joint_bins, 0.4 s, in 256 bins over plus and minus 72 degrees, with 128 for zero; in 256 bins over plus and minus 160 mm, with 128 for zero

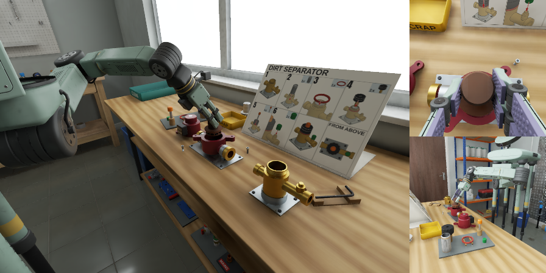R joints -61 103 75 138 103 78 -71, 667 -87 136, 56 -11 -82, -20 -98 0, 35. Torso joints 614. Base. Camera 178 -501 390, 65 61 -45, 65 -75 -7

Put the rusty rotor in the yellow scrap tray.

133 128 132 101 128 126 143 0 128 128 128 128
